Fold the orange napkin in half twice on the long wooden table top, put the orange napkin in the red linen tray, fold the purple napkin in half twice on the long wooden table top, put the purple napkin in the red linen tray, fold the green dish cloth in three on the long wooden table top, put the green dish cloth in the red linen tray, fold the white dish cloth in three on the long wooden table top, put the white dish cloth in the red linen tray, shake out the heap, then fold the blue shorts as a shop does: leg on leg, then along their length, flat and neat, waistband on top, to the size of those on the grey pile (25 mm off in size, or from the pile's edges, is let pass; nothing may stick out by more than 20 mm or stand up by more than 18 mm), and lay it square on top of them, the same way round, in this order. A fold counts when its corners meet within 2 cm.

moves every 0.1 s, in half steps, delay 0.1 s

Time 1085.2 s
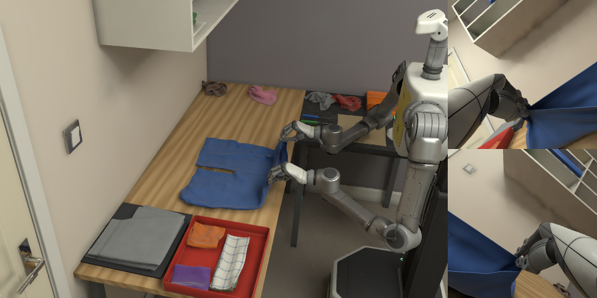C532 R569773704425564518438423515000t518545634i527556636m506551634r489551631e692765743 L548773622426565519563576484000t518454635i527444636m508446635r489449632e655777542

R502500508t500504499i497493498 Lt507454473
R502498508 Lt507454473
R502498508 Lt507454473
R502498510t500503499 Lt507454473
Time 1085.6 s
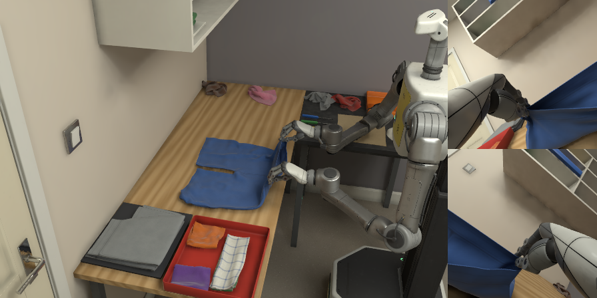C532 R569774705425564518438423515000t518545634i526557637m506551634r489551631e693764744 L548773623426565519563576484000t518454635i527444636m508446635r489449632e655777542

R502498510 Lt507454473
R502498508 Lt507454473
Lt507454473
Rt500503499 Lt507454473
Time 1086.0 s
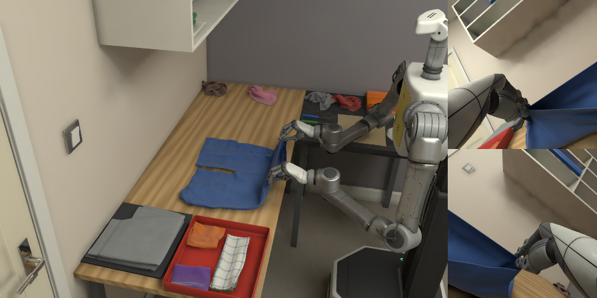C532 R569774706425564518438423515000t517543635i526557636m506553635r489551631e693764745 L548773623426565519563576484000t518454635i527444636m508446635r489449632e655777542

Lt507454473
Lt507454473
R502498504t501505499 Lt507454473
R504500502t502517494i496486495m500495498 L502502494t507454473
R506504500t504532485i494478490m500490495 L504506494500500502500t507454473
R510510496t506543475i491471485m499486493 L508510494t507454473
R514514494500502502500t506543475m498486492 L512516494t507454473e512498494
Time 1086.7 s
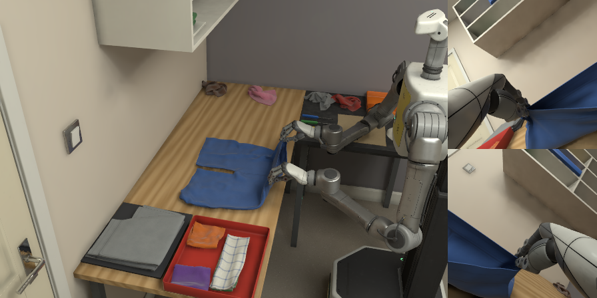C532 R570775705425564518438423515000t518545634i525555636m508553635r489551631e694764744 L549775623426564519562577484000t518454635i527444636m508446635r489449632e657777542

R516516492t506542475 L516520492500498502500t507454473e516500494
R518520490t506542475 L518522492t507454473
R518520490502500502500t506542475 L518524494t507454473
R518520490t506542475e510500496 L518524494502500502500t507454473
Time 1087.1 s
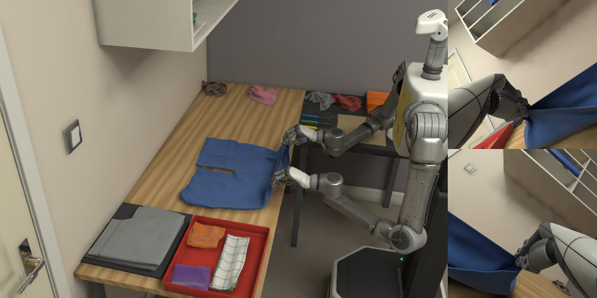C532 R573779703425563519439422515000t518546634i526554636m507553635r489551631e697766742 L553779622425563519562577484000t518454635i527444636m508446635r489449632e661777541

R520522492t506542475i491474486e510500498 L518522494t507454473
R520522494500500502500t506542475 L520522494t507454473
R520522494t506542475 L522524494500500502500t507454473
R520520494500500502500t506541475 L520522496t507454473
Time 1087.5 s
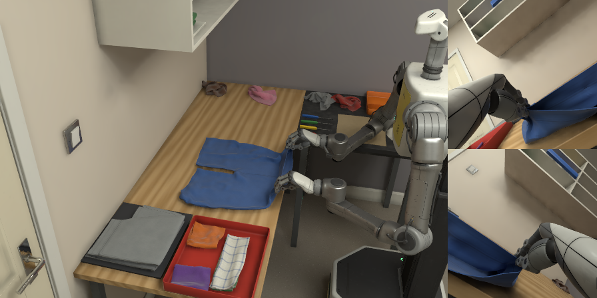C532 R577784702424562519440422515000t518547634i527555636m507553635r489551631e700766741 L556784621424562519560578485000t518454635i527444636m508446635r489449632e665777540

R520522494500500502500t506540475 L520522494500500502500t507454473
R520522494t506540476 L520522494500500502500t507454473
R518522496502500502500t505539476 L520522494502500504500t507454473
R520522496502500504500t505539476 L518522494t507454473
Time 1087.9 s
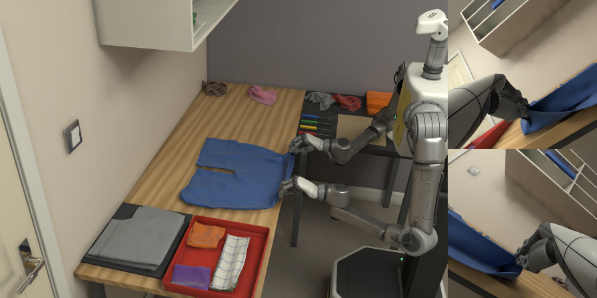C532 R581789701423561520441421515000t518547634i527555636m507553636r489551631e703767740 L560789620423561519559579485000t518454635i527444636m508446635r489449632e668776538

R518522496t505540476 L518522494502502502500t507454473
R516526496500500504500t505539476 L516524494500502504500t507454473
R514522496500500504500t505539477 L514522494500500504500t507454473
R514520496502500504500t505538476 L514522496502500504500t507454473
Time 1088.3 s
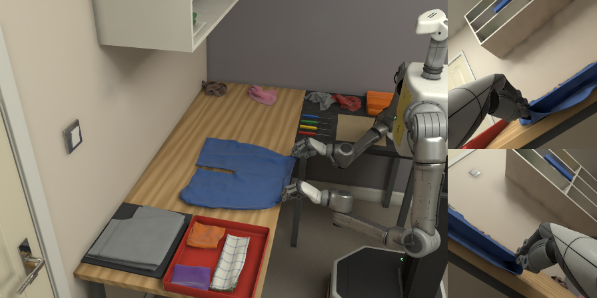C532 R584794700421559519443419514000t518549633i527555636m508553636r489551631e705767739 L564794619422559520557581485000t518454635i527444636m508446635r489449632e668775535

R510516498502500504500t505538476 L510518498t507454473
R508514498t505539476 L506512498500500502500t507454473
Rt505538476 L504506498t507454473
Rt505538476 Lt507454473
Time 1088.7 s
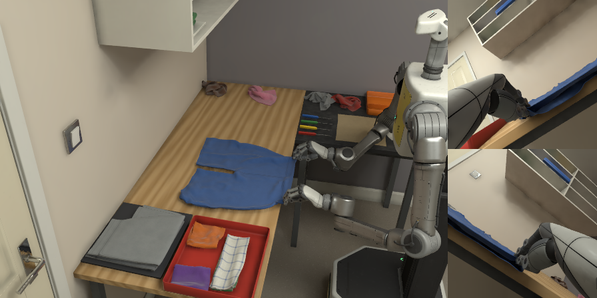C532 R586797700420557520444418514000t519550633i527556636m508554636r489551631e705767739 L565797619421557520556582486000t518454635i527444636m508446635r489449632e668775534

Rt505537477 Lt507454473
Rt505537477 Lt507454473
Rt505536478 Lt507454473
Rt505537477 Lt507454473
Rt505537477 Lt507454473
Rt505537477 L498500498t507454473
Rt505537477 Lt507454473
Rt505537477 Lt507454473
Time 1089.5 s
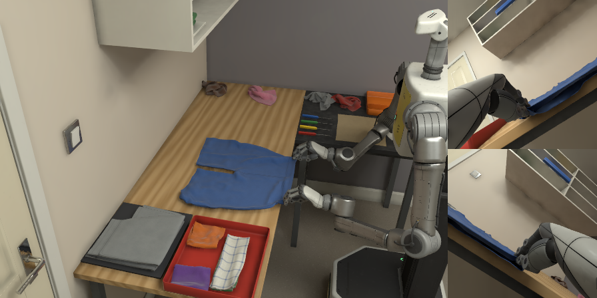C532 R586797700420557520444418514000t519550633i527556636m508554636r489551631e705767739 L565797618421557520556582486000t518454635i527444636m508446635r489449632e667775534

Rt505537477 L502498500t507454473
Rt505537477 Lt507454473
Rt505537477 Lt507454473
Rt505536478 Lt507454473
Rt505536477 Lt507454473
Rt505536477 Lt507454473
Rt505536478 Lt507454473
Rt505536478 Lt507454473
Rt505536477 Lt507454473
Rt505537477 Lt507454473
Rt505536478i491473487 Lt507454473
R502498502t504531482i492476488m498488493r499503501 Lt507454473
R502498504t500511494i495489495m499499497r499509501 Lt507454473
R502498506t498489501i498505499m499512500r500514500 Lt507454473
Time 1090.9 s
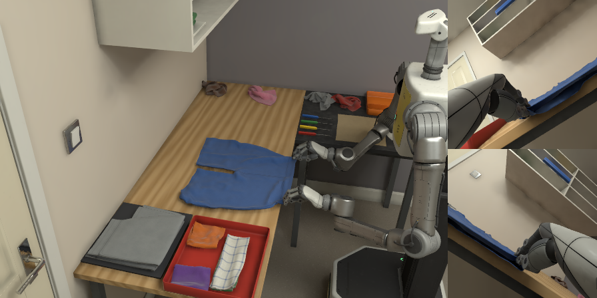C532 R586797700420557520444418514000t519550632i527557637m508555636r489553631e705767739 L565797619421557520556582486000t518454635i527444636m508446635r489449632e667775534

R502498508t497482502i499511499m499514500 Lt507454473
R502498510t496479503i498511498m499514500r500510500 Lt507454473
R502496508t498487501i499508499m500506499 Lt507454473
R502496506t499497501i500502500m500501500 Lt507454473
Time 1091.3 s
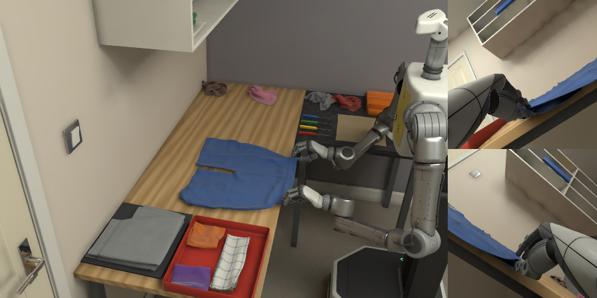C532 R586797702421557520444418514020t516533634i525569635m506569635r489567631e706766740 L565797618421557520556582486000t518454635i527444636m508446635r489449632e667775534

R502498506t500501500r500501500 Lt507454473
R502498506t500502500m500499500 Lt507454473
R502496506i500499500 Lt507454473
R502496506t500501500 Lt507454473
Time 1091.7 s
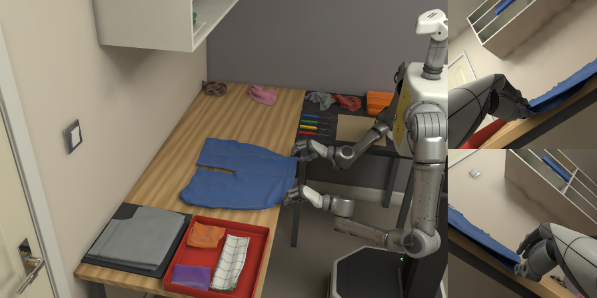C532 R586796703421557520444418514020t516532634i525569635m506569635r488569632e706766741 L565797618421557520556582486000t518454635i527444636m508446635r489449632e667775534

R502496508 Lt507454473
Lt507454473
Lt507454473
Lt507454473
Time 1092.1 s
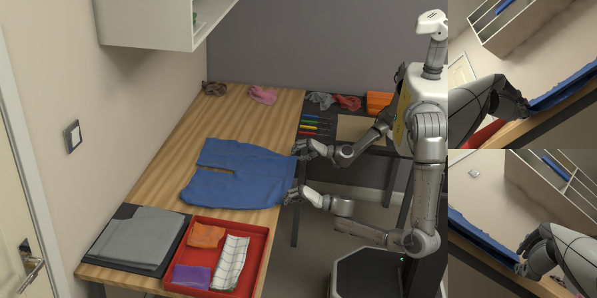C532 R586796704421557520444418514019t516534634i525568635m506569635r488569632e706765742 L565797619421557520556582486000t518454635i527444636m508446635r489449632e667775534

Lt507454473
Rt500499500 Lt507454473
R508498500t499495500i500504500m500504500r500504500 Lt507454473
R520498498t498490500i500507500m500507500r500507500e508494506 Lt507454473
R530494498t498489500i500507500m500507500r500507500 Lt507454473
R532490498500500498500t498490500 Lt507454473
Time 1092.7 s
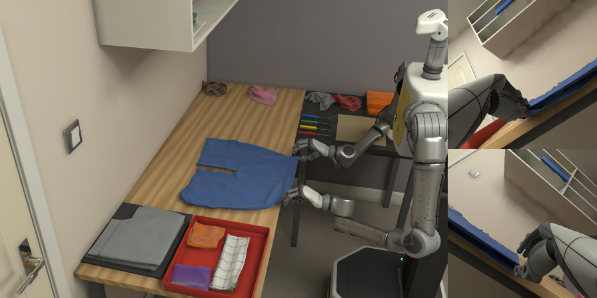C532 R589796704421557520444418514032t515527634i525575635m506575635r488575632e708764743 L565797619421557520556582486000t518454635i527444636m508446635r489449632e667775534

R526480500498500490500 Lt507454473
R516466504496500480500t499495500 Lt507454473
R510452506494500474500 Lt507454473
R506442508494502474500t500497500e506488516 Lt507454473
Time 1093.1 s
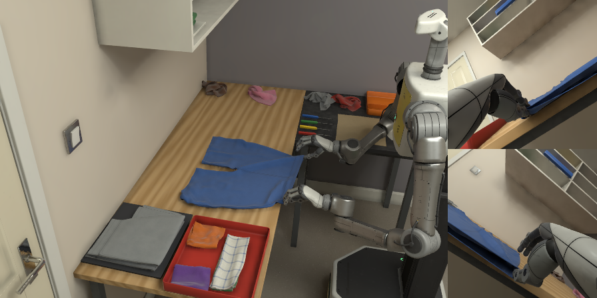C532 R593790704428567518435426517038t514522634i525576635m506576635r488577632e714762744 L565797619421557521556582486000t518454635i527444636m508446635r489449632e667775534

R500442508494500474500t500498500 Lt507454473
R494444510496500472500t500499500 Lt507454473
R490444510496500472500 Lt507454473
R484442510496500474500t500499500 Lt507454473
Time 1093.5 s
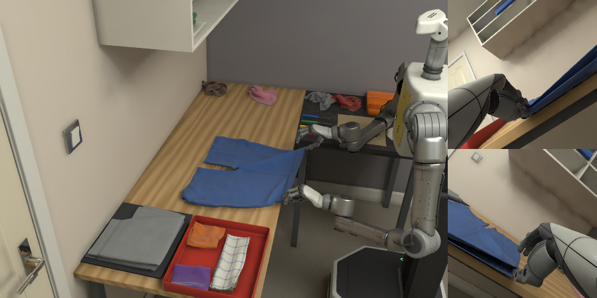C532 R592779706443581513422441521037t514523634i525576635m506577635r488577632e709760749 L565797619421557521556582486000t518454635i527444636m508446635r489449632e668775534

R478442512496500474500e426476536 Lt507454473
R474440514496500472500t500499501 Lt507454473
R470440516498500472500 Lt507454473
R468440516498498472500t500499501 Lt507454473
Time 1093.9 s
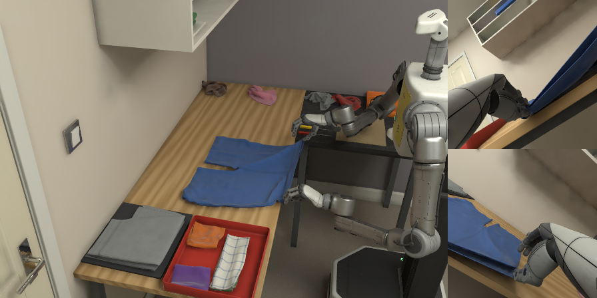C532 R587769707459591509412458524036t514524634i525576635m506577635r488577632e692755755 L565797620421557521556582486000t518454635i527443636m508446635r489449632e668775535

R468440516498498472500 Lt507455473
R468444510496498474500t500501500e408452526 Lt507454473
R466448508496500476500 Lt507454473
R466448508496500478500 Lt507454473
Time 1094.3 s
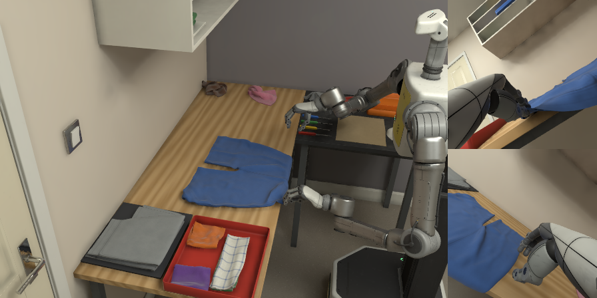C532 R580758710477597506406476524037t514524635i525576635m506577635r488577632e674746760 L565797619421557520556582486000t518454635i527444636m508446635r489449632e667775534

R466450506496500478500 Lt507454473
R466452506496500480500 Lt507455473
R464454508496500480500 Lt507455473
R462454508494500480500 Lt507454473
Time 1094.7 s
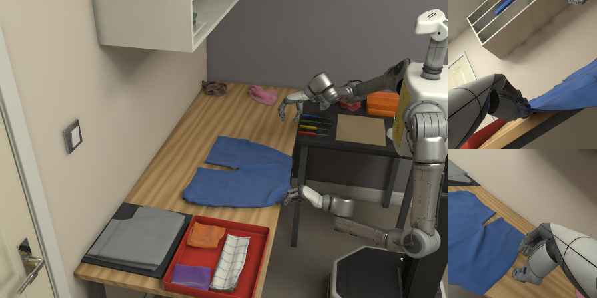C532 R573749712492600502403492524036t514524635i525576635m506577635r488577632e659738761 L565797619421557520556582486000t518454635i527444636m508446635r489449632e668775534

R462458508494500480500 Lt507454473
R464462508496500482500 Lt507454473
R472468506498500486500e456460500 Lt507455473
R480476502498500490500e470460506 Lt507455473
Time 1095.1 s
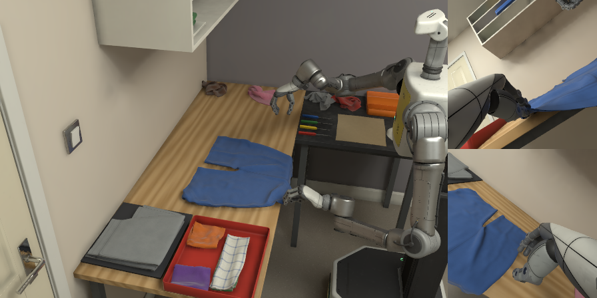C532 R566741713506600499403506524036t514524635i525576635m506577635r488577632e647729761 L565797619421557520556582486000t518454635i527444636m508446635r489449632e668775534

R488484502e484472506 Lt507454473
Lt507454473
Lt507454473
Lt507455473
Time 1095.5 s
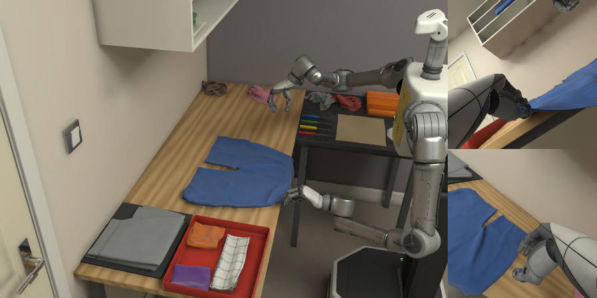C532 R564739714508600498403509524036t514524635i525576635m506577635r488577632e645726761 L565797619421557520556582486000t518454635i527444636m508446635r489449632e668775534

R502498498500500500500 Lt507455473
Lt507454473
Lt507454473
Lt507454473
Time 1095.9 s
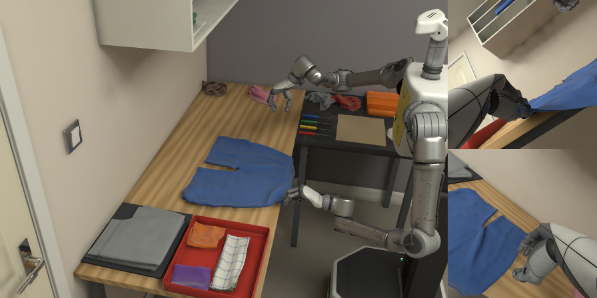C532 R564739714509600498403509524036t514524635i525576635m506577635r488577632e645726761 L565797619421557520556582486000t518454635i527444636m508446635r489449632e668775534

Lt507455473
Lt507455473
Lt507454473
Lt507454473
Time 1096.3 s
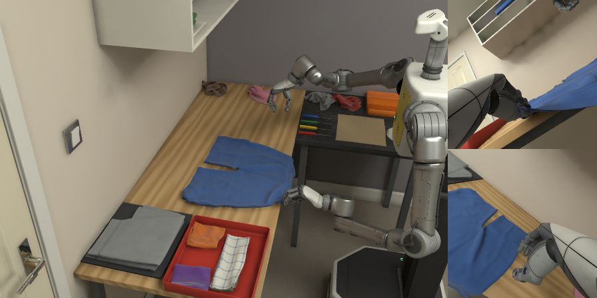C532 R564739714508600498403509524036t514524635i525576635m506577635r488577632e645726761 L565797619421557520556582486000t518454635i527444636m508446635r489449632e668775534

Lt507454473
Lt507455473
Lt507455473
Lt507454473
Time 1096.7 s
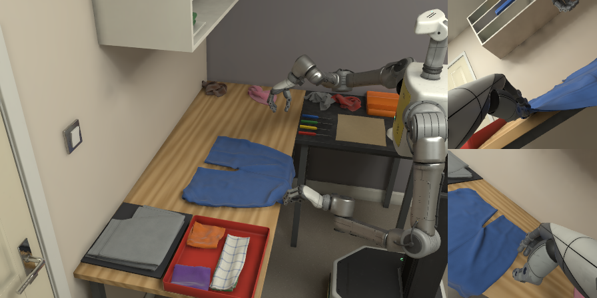C532 R564739714508600498403509524036t514524635i525576635m506577635r488577632e645726761 L565797619421557520556582486000t518454635i527444636m508446635r489449632e668775534

Lt507454473
Lt507454473
Lt507455473
R500500500t500499499i500502500m500502500r500502500 Lt507455473
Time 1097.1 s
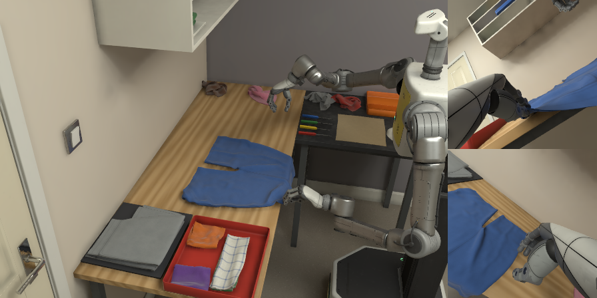C532 R564739714508600498403509524036t514524635i525576635m506577635r488577632e645726761 L565797619421557520556582486000t518454635i527444636m508446635r489449632e668775534

R492504500 Lt507454473
R482510498500500502500t500499500 Lt507454473
R470516498 Lt507454473
R462520498500500504500 Lt507455473
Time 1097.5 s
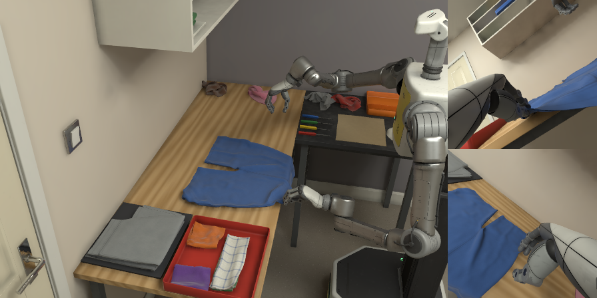C532 R560742714508600498403508524039t514523634i525578635m506578635r488579632e643727760 L565797619421557520556582486000t518454635i527444636m508446635r489449632e668775534

R456526498 Lt507455473
R456530498500500506500 Lt507454473
R456530498 Lt507454473
R456534496500500506500 Lt507455473
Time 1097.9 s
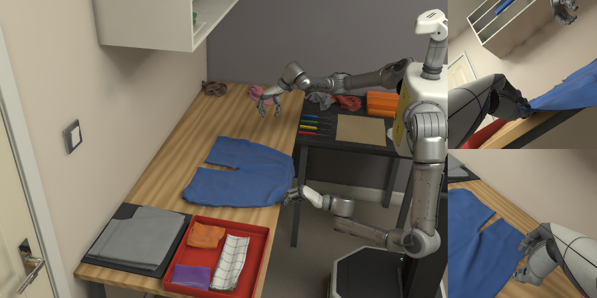C532 R550748714506600498403506524039t514523634i525578635m506579635r488579632e640729756 L565797619421557520556582486000t518454635i527444636m508446635r489449632e668775534

R458534496498500506500 Lt507455473
R460536496498500506500 Lt507455473
R462536498500500506500 Lt507454473
R462536496500500506500 Lt507454473
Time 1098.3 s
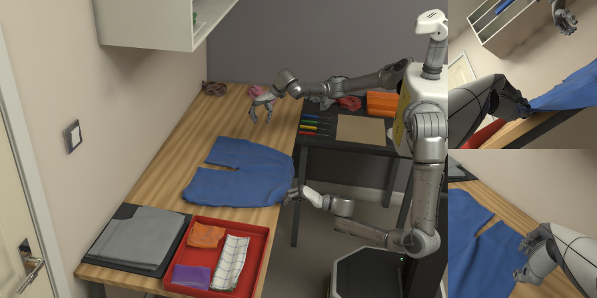C532 R541756713503600497403503524039t514523634i525578635m506579635r488579632e637732752 L565797619421557520556582486000t518454635i527444636m508446635r489449632e668775534

R464538496500500506500 Lt507455473
R466540494500500506500 Lt507455473
R466542496 Lt507455473
R468542494498502504500 Lt507455473
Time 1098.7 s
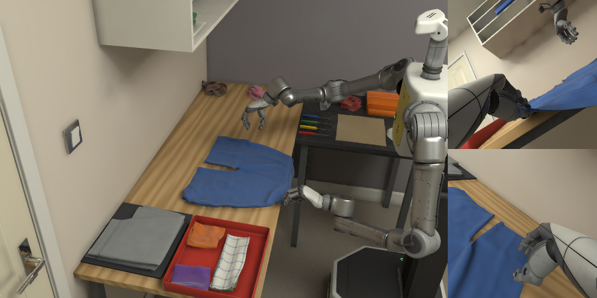C532 R533764713500600497403501524039t514523634i525578635m506579635r488579632e635735747 L565797618421557520556582486000t518454635i527444636m508446635r489449632e668775534

R468544494 Lt507455473
R468544494498500504500 Lt507455473
R468546494 Lt507455473
R470548492 Lt507455473
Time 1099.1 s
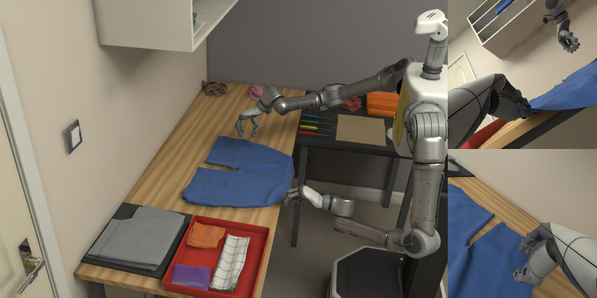C532 R525774711499600495403500524039t514523634i525578635m506579635r488579632e632738742 L565797618421557520556582486000t518454635i527444636m508446635r489449632e668775534

R474550492498500504500e488510476 Lt507455473
R478550492 Lt507455473
R480550496 Lt507455473
R484550494498500502500 Lt507455473
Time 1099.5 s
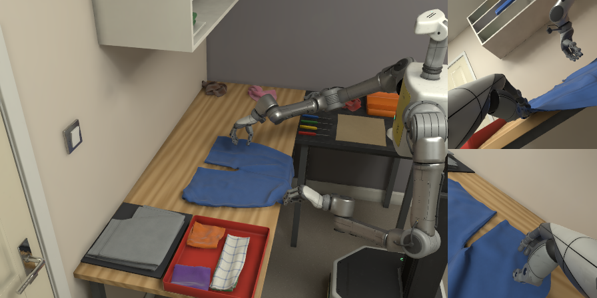C532 R520785710498600494403500524039t514523634i525578635m506579635r488579632e630740737 L565797618421557520556582486000t518454635i527444636m508446635r489449632e668775534

R490546496 Lt507455473
R496540496 Lt507455473
R498532498 Lt507455473
R500524498 Lt507455473
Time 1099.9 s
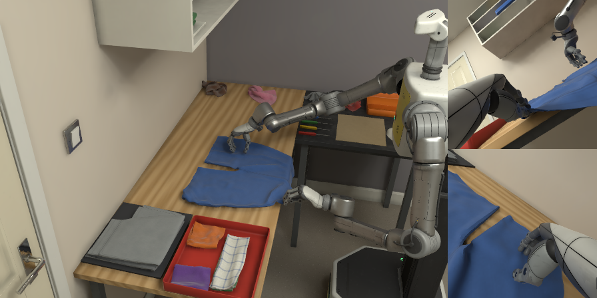C532 R518794710498600494403499524039t514523634i525578635m506579635r488579632e629743733 L565797618421557520556582486000t518454635i527444636m508446635r489449632e668775534

Lt507455473
Lt507455473
Lt507455473
Lt507455473
Lt507455473
Lt507455473
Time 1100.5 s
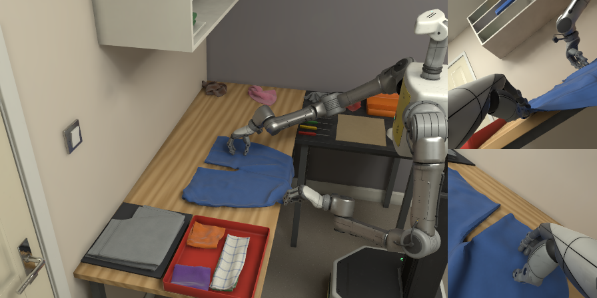C532 R518796709497600494403499524039t514523634i525578635m506579635r488579632e629743732 L565797618421557520556582486000t518454635i527444636m508446635r489449632e668775534

R500500502 Lt507455473
Lt507455473
Lt507455473
Lt507455473
Lt507455473
Lt507455473
R502500500 Lt507455473
R502506500 Lt507455473
R502510500 Lt507455473
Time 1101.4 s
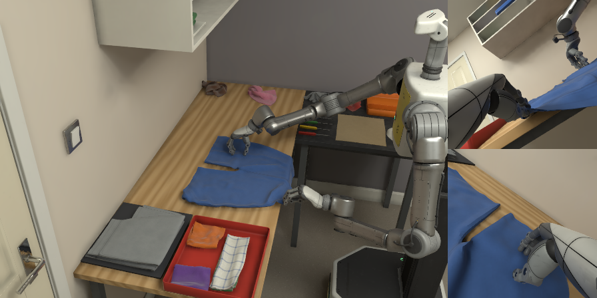C532 R518796710497600494403499524039t514523634i525578635m506579635r488579632e629743732 L565797618421557520556582486000t518454635i527444636m508446635r489449632e668775534

R502510500 Lt507455473
R500506500 Lt507455473
R498502500 Lt507455473
R494502500 Lt507455473
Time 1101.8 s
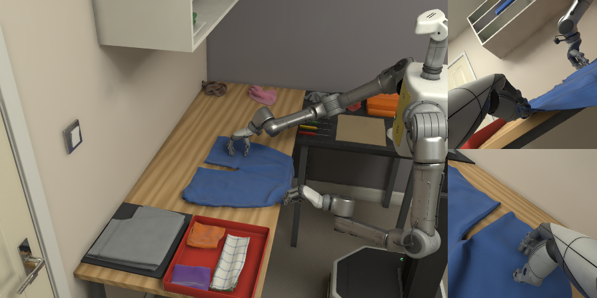C532 R517798710497600494403499524040t514522634i525578635m506578635r488579632e629744731 L565797618421557520556582486000t518454635i527444636m508446635r489449632e668775534

R490502502 Lt507455473
R488502504t500502500 Lt507455473
R486502504t500503499m500501501 Lt507455473
R486502504500500502500 Lt507455473
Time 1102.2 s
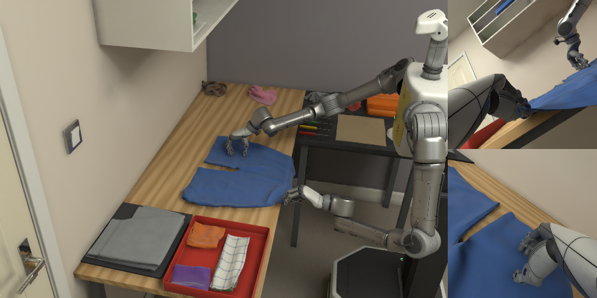C532 R515798710498600494403499524040t514521635i525578635m506577635r488579632e627742729 L565797618421557520556582486000t518454635i527444636m508446635r489449632e668775534

R486502504t501504499 Lt507455473
R486500504 Lt507455473
R486500504m500503501 Lt507455473
R486500504 Lt507455473
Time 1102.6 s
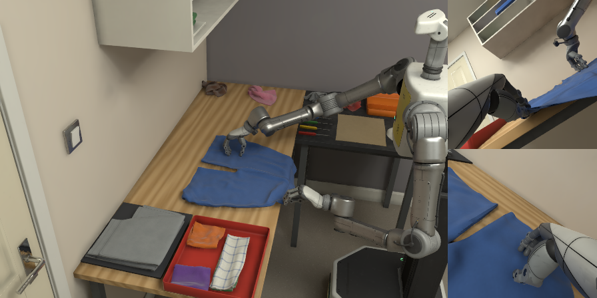C532 R512798711497600494403499524038t514523634i525578635m506576635r488579632e624741727 L565797618421557520556582486000t518454635i527444636m508446635r489449632e668775534

R488500502 Lt507455473
R490500502m501504501 Lt507455473
R492500502 Lt507455473
Rt500502500m500505501 Lt507455473
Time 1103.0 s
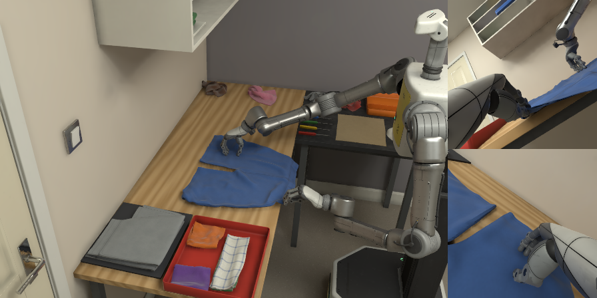C532 R509798712497600494403499524038t514524634i525578635m507577635r488579632e622739725 L565797618421557520556582486000t518454635i527444636m508446635r489449632e668775534

Lt507455473
Lt507455473
Rt500501501 Lt507455473
Rm500504502 Lt507455473
Lt507455473
Lt507455473
Lt507455473
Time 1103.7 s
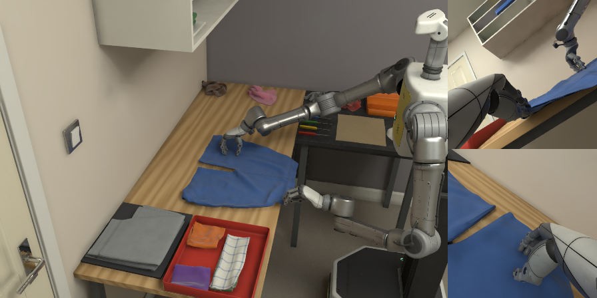C532 R509798712497600494403499524038t514524635i525578635m506579636r488579632e622739725 L565797618421557520556582486000t518454635i527444636m508446635r489449632e668775534

R500502502t500500499m500503501 Lt507455473
R496502502 Lt507455473
R494502502 Lt507455473
R492502502m500503501 Lt507455473
R490502502t500500501 Lt507455473
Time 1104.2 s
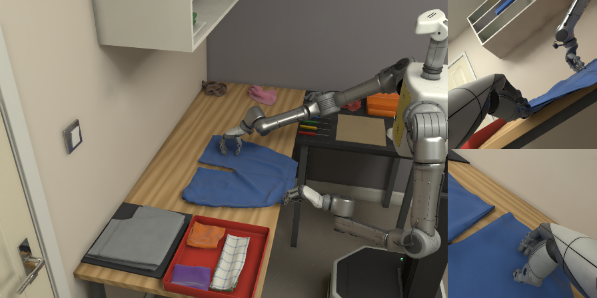C532 R507798712497600494403499524038t514524634i525578635m506578636r488579632e621738724 L565797618421557520556582486000t518454635i527444636m508446635r489449632e668775534

R488502504t500500501 Lt507455473
R488502504t500501500m500504501 Lt507455473
R490502504 Lt507455473
R492502504 Lt507455473
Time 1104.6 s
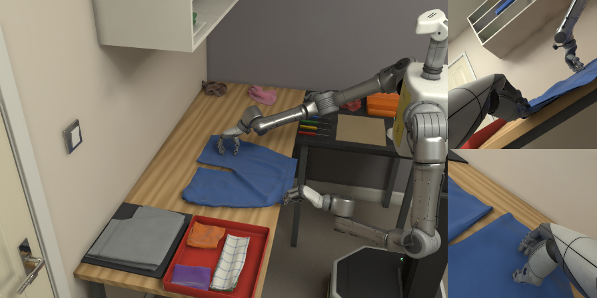C532 R505798713497600494403499524040t514522634i525578635m506578635r488579632e618736722 L565797618421557520556582486000t518454635i527444636m508446635r489449632e668775534

R494502502 Lt507455473
Lt507455473
Rt501503499 Lt507455473
Lt507455473
Lt507455473
Lt507455473
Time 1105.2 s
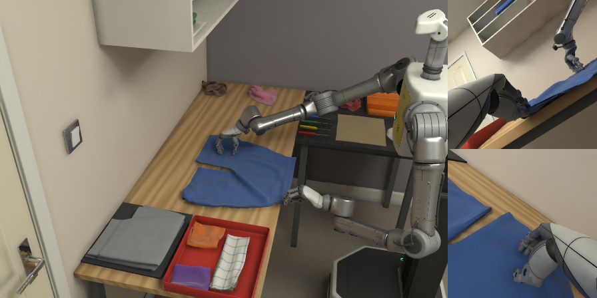C532 R504798713497600494403499524038t514524634i525578635m506578635r488579632e617736721 L565797618421557520556582486000t518454635i527444636m508446635r489449632e668775534

R502500500m501504501 Lt507455473
R502490500t500502500 Lt507455473
R502476500 Lt507455473
R504462502t500500501m500501500 Lt507455473
R510452504m499498499e502486526 Lt507455473
